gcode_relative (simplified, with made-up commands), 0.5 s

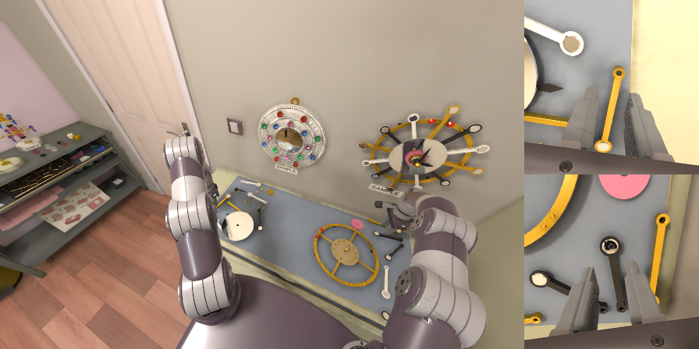R 598 -314 884, 3 0 -100, 99 16 2, 30. L 388 478 880, 0 1 -100, 21 98 1, 30. Base. Camera 18 34 1607, 64 29 -71, 41 -91 0

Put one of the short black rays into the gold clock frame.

T1 G91 G1 X1.8 Y-0.8 Z-0.4 A-0.2 B-0.1 C-0.4 S29.7
T2 G91 G1 X-0.3 Y0.0 Z0.1
